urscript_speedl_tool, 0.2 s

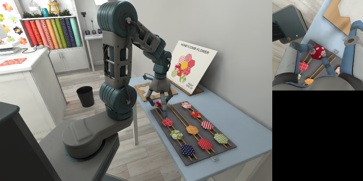R 108 475 631, 0 100 0, 99 0 12, 48, tips 0 -33 157, 122 0 140, 0 34 157, -120 0 141. Base. Camera 526, -2 52 85, 100 4 0

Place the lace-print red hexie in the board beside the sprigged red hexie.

speedl(in_tool([0.223, -0.003, -0.019, 0.00, 0.00, -0.10]), a=5)
rq_move(184)
set_thumb([0.000, 0.000, 0.000])
set_index([0.000, 0.000, 0.000])
set_middle([0.000, 0.000, 0.000])
set_ring([0.000, 0.000, 0.000])
set_base([0.000, 0.000, 0.00])
